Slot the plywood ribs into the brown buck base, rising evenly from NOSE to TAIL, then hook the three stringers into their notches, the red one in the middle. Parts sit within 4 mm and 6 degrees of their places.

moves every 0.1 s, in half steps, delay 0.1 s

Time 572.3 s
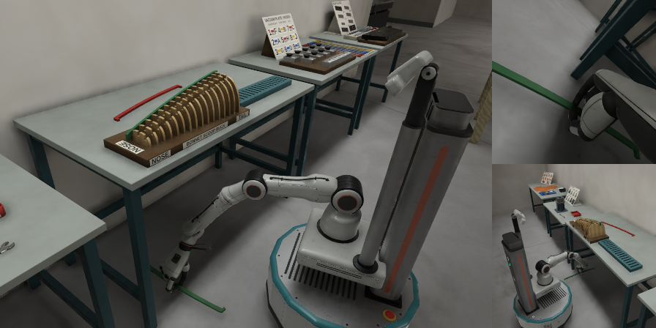C530 R438834516498600497444496417002t525550654i526583656m509564589r486561579l469560573e522694534

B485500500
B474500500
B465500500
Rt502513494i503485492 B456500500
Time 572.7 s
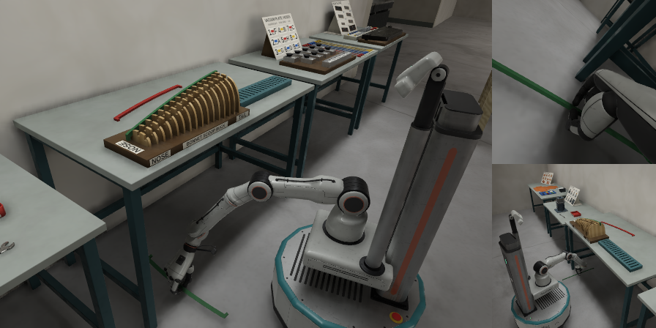C530 R446834514498600497444497417000t525552653i525583657m509564589r486561579l469560573e527694532

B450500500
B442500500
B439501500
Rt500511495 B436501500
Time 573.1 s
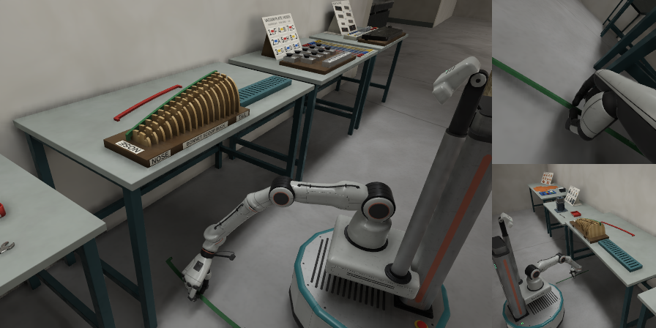C530 R468833505498600497444497417000t526553653i525583657m509564589r486561579l469560573e548694524

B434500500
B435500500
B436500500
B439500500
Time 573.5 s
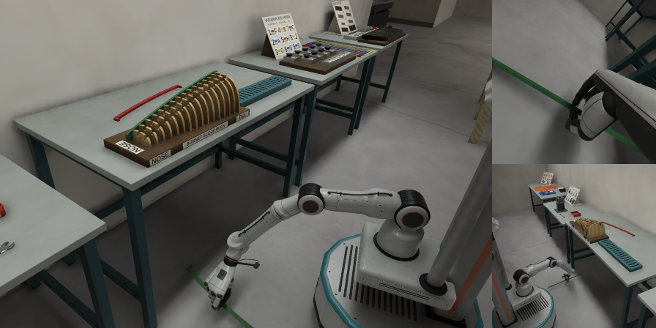C530 R495833495498600497444496417000t525553653i525583657m509564589r486561579l469560573e575694514

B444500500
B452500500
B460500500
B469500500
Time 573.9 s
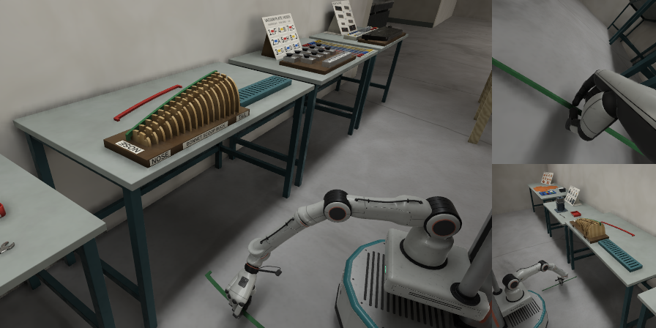C530 R517834486498600497444496417000t525553653i525583657m509564589r486561579l469560573e598694505

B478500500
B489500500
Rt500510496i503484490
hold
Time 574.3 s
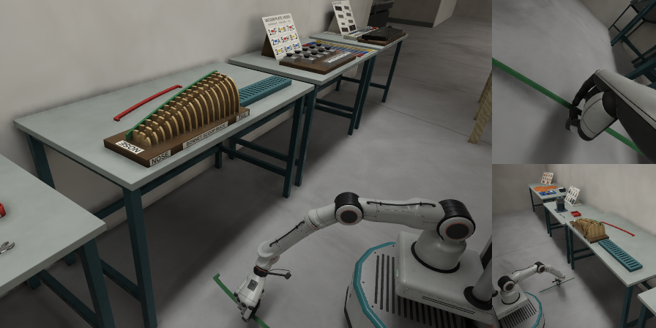C530 R524834484498600497444496417000t525553653i525582657m509564589r486561579l469560573e607694502

hold
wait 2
R500494500
R500488500e500492500
R500480500e500484500
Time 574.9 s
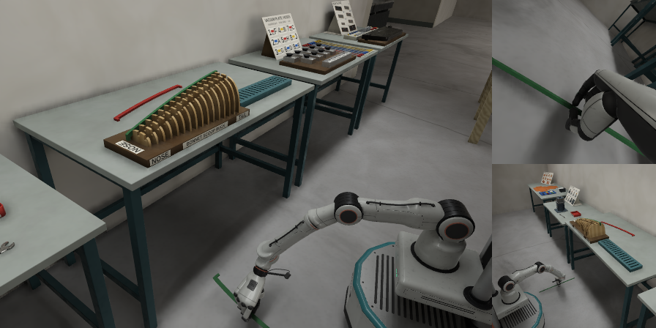C530 R524833484498600497444496417000t525553653i525582657m509564589r486561579l469560573e607693502

R500476500e502478500
R500470500e502472500
R500464500e502466500
R500458500e500462500
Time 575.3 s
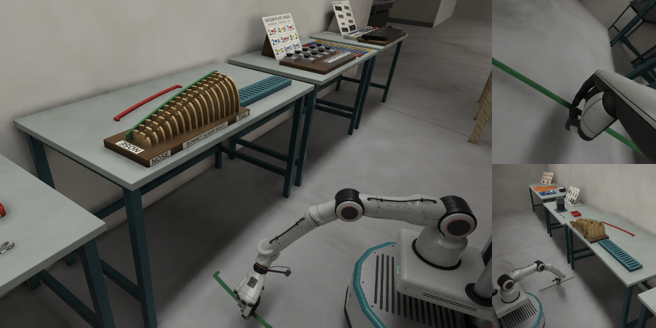C530 R524828484498600497444496417000t525553653i525582657m509564589r486561579l469560573e607689502

R502452500e500454500
R502450500e500452500
R500452500e500456500
R500464500e502468502
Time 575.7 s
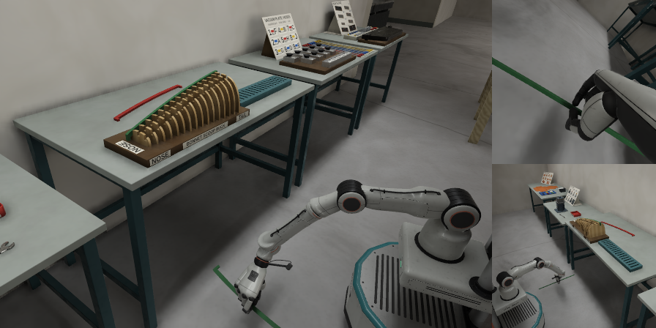C530 R524817484498600497444496417000t525553653i525582657m509564589r486561579l469560573e607676502

R502462500e500466500
R500454500t500510497i504483489e500458500
R500460500e500464500
R502468500e500472500
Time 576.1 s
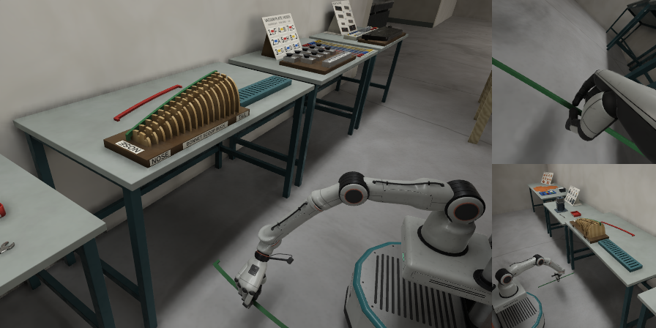C530 R524809484498600497444496417000t525553653i525582657m509564589r486561579l469560573e607670502

R500464500e502468502
R500454500e500458500
R502456500e500460500
R502454500e500458500
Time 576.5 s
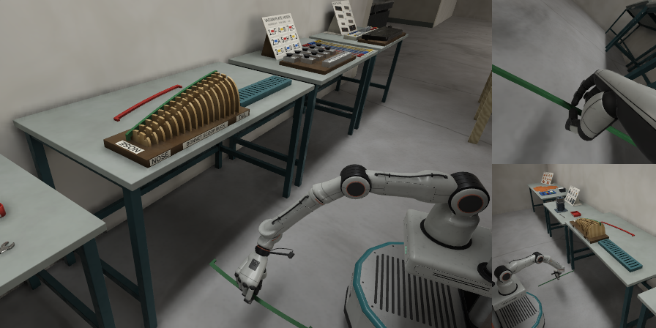C530 R524800484498600497444496417000t525552654i528582657m509564589r486561579l469560573e607659502

R500456500e502458500
R500454500e500460500
R502454500e500458500
R500450500e500454500
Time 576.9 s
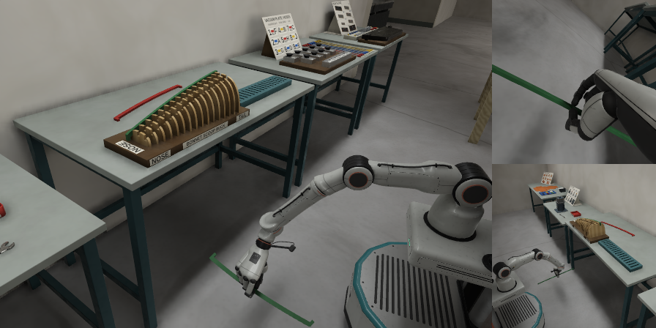C530 R524792484498600497444496417000t525552654i528582657m509564589r486561579l469560573e607652502

R500458500e502462502
R500458500e502460500
R502460502e500464500
R502456500e500460500
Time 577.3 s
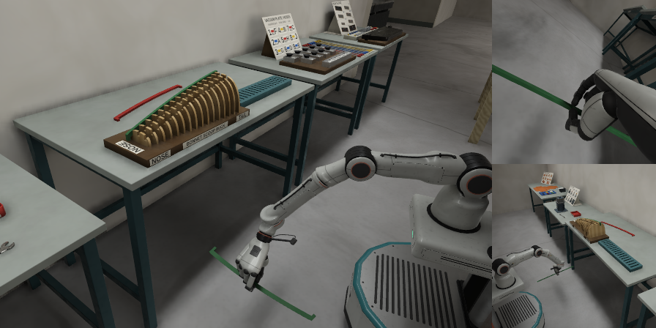C530 R524783484498600497444496417000t525552654i528582657m509564589r486561579l469560573e607643502

R500454500e502456500
R500454500e500460500
R502456500e500460500
R500454500e502456500
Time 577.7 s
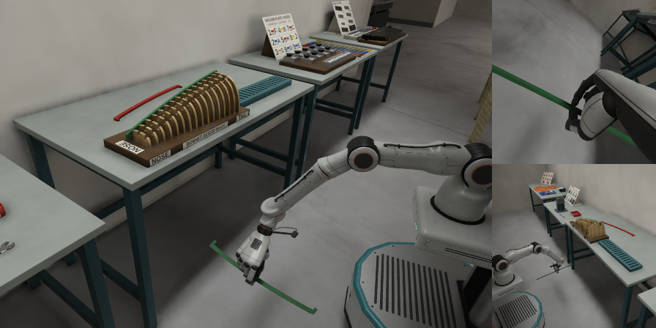C530 R524772484498600497444496417000t525552654i528582657m509564589r486561579l469560573e607631502

R500456500e502458500
R502460500e500464500
R502458500e500462500
R502456502e500460500
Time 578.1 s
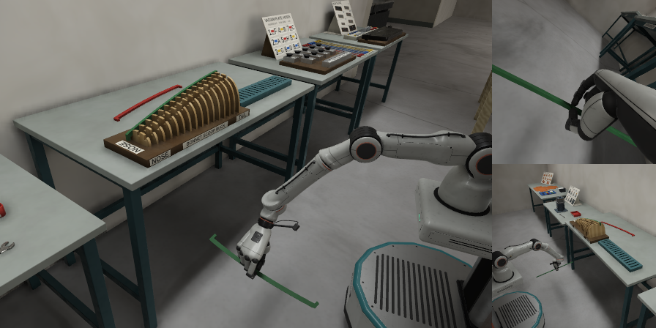C530 R524764484498600497444496417000t525552654i528582657m509564589r486561579l469560573e607624502

R500456502e500462500
R500454500e500460500
R502454500t501510496i501484488e500458500
R502454500e500458500
